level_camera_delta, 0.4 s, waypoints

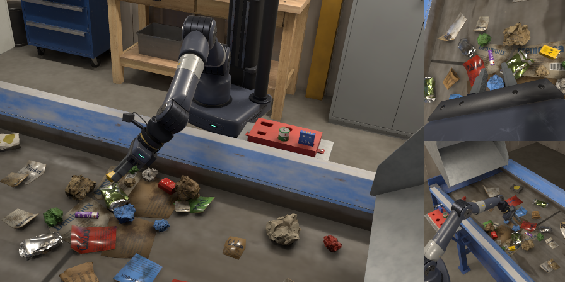R -217 785 1042, -65 74 -15, -3 17 98, 34. Camera 914, 3 54 84, 100 -5 0

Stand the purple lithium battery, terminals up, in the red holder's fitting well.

R430549464521487494500
